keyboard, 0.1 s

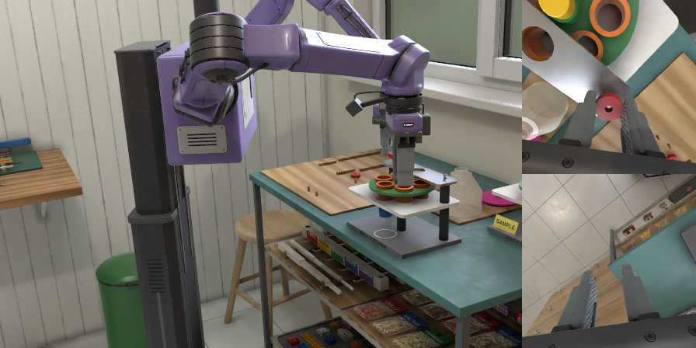R 239 368 1113, 0 100 0, 3 0 100, 32. L 311 449 1563, 0 100 0, -81 0 59, 31. Base. Camera 634, -2 30 95, 100 7 0

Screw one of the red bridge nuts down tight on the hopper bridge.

L> x31
